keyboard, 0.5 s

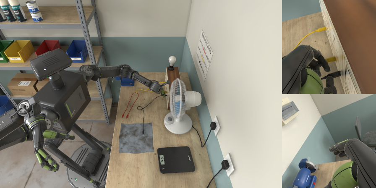R -289 602 312, 87 46 -19, -19 -5 -98, 96, tips 15 -12 123, 21 106 124, 4 106 125, -13 107 122, -28 104 102. L 176 1060 1041, 44 90 -6, 7 -11 -99, 4, tips 17 -33 107, 18 -59 109, 7 -45 63, -10 -43 56, -22 -42 51. Base. Camera 1977, -1 71 71, 100 2 0

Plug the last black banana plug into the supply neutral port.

R> a1 L> a48 r36 s21 i1 e9 l1 z8 thumb 0 2 0 index 0 -4 0 middle 0 1 10 ring 0 1 6 little 0 2 5
